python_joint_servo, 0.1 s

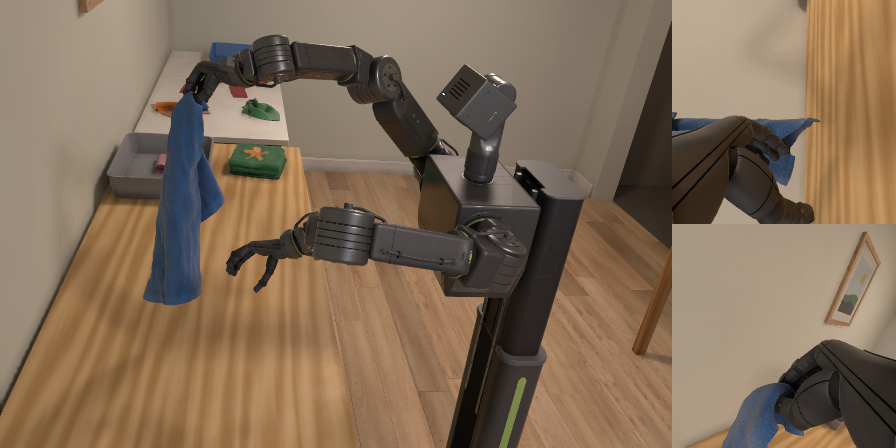R joints 143 -8 -132 49 -82 81 -77, 644 -43 587, 54 -3 -84, 50 -79 34, 1, tips 10 38 102, 16 51 105, 2 52 106, -10 46 103, -23 46 92. L joints 106 14 -118 116 32 -77 69, 526 -3 207, 51 38 -77, -75 64 -18, 56, tips 13 -6 105, 17 -74 105, 4 -75 105, -10 -75 102, -22 -74 92. Torso joints 738. Base. Camera 534 1182 964, -14 -88 -46, -99 11 10
right.servo_j([2.500, -0.140, -2.306, 0.851, -1.428, 1.416, -1.352])
right.gripper.move(0.001)
right.move_thumb(0.010, 0.038, 0.102)
right.move_index(0.016, 0.051, 0.105)
right.move_middle(0.002, 0.052, 0.106)
right.move_ring(-0.010, 0.046, 0.103)
right.move_little(-0.023, 0.046, 0.092)
left.servo_j([1.849, 0.250, -2.053, 2.019, 0.566, -1.347, 1.211])
left.gripper.move(0.056)
left.move_thumb(0.013, -0.006, 0.105)
left.move_index(0.017, -0.074, 0.105)
left.move_middle(0.004, -0.075, 0.105)
left.move_ring(-0.010, -0.075, 0.102)
left.move_little(-0.022, -0.074, 0.092)
torso.move(0.738)
base.move(0.000, 0.000, 0.000)

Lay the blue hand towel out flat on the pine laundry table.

right.servo_j([2.500, -0.141, -2.306, 0.850, -1.428, 1.416, -1.351])
right.gripper.move(0.000)
right.move_thumb(0.016, 0.058, 0.091)
right.move_index(0.017, 0.035, 0.099)
right.move_middle(0.003, 0.043, 0.102)
right.move_ring(-0.010, 0.045, 0.102)
left.servo_j([1.879, 0.119, -2.086, 1.906, 0.621, -1.379, 1.124])
left.gripper.move(0.051)
left.move_thumb(0.013, -0.008, 0.105)
left.move_index(0.017, -0.072, 0.105)
left.move_middle(0.004, -0.073, 0.105)
left.move_ring(-0.010, -0.074, 0.102)
left.move_little(-0.023, -0.076, 0.091)
